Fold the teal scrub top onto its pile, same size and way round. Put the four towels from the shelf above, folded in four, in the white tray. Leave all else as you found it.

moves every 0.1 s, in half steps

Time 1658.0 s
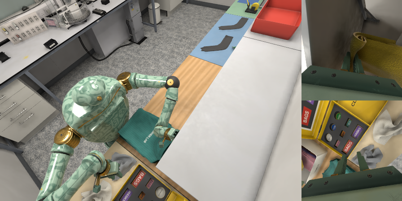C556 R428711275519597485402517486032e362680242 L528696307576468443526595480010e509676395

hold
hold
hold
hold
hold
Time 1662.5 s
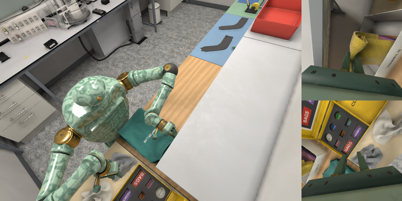C556 R428711275519597485402517486032e362680242 L517704315575537444471593522010e507659406

hold
L498500501
L498498501501500502500
hold
hold
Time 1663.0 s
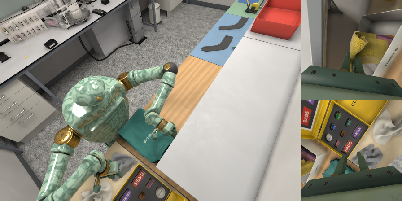C556 R428711275519597485402517486032e362680242 L517705315574539445469592523010e507659407

hold
hold
hold
hold
hold
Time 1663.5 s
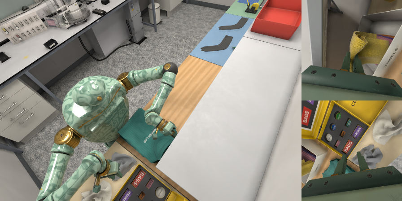C556 R428711275519597485402517486032e362680242 L517705315574539445469592523010e507659407

hold
hold
hold
hold
hold
hold
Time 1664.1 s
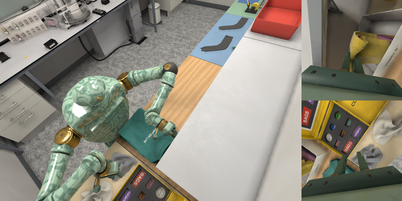C556 R428711275519597485402517486032e362680242 L517705315574539445469592523010e507659407

hold
L506516495499500498500
L514532489498500497500
L522538483498500497500
L527532480e505522486
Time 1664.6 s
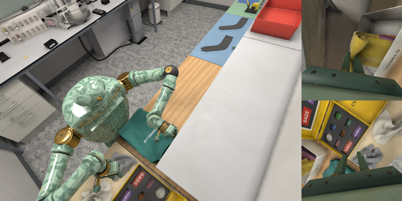C556 R428711275519597485402517486032e362680242 L520710313574537444470593522010e508663404

L529530478e502514486
L529528478
L529530478502500503500
L532528479
L530528480502500503500
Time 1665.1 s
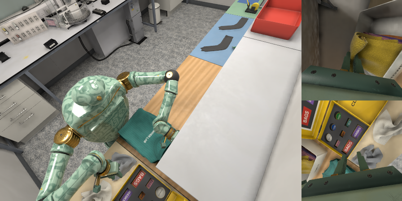C556 R428711275519597485402517486032e362680242 L528717307574538445470593523010e508668400

L529526478504500505500
L530526477504500505500
L530526477504500505500
L529526478504502505500
L527524480504500505500e496506481
